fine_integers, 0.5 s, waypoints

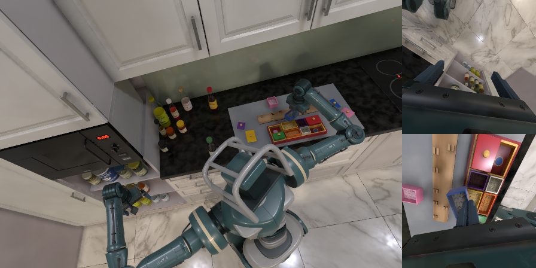R 261 -509 128, 0 0 -100, -100 1 0, 2. L 336 421 205, 0 0 -100, 0 100 0, 110. Base. Camera -152 150 1118, 55 -16 -82, -55 -81 -21
26117,-50861,12831,-22100,22296,-30,158,33592,42085,20503,2,-31412,3,11000,0,0,0

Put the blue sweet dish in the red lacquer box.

14439,-56420,11707,-16609,26627,91,0,33598,42075,20454,0,-31414,5,11000,-8,-14,0
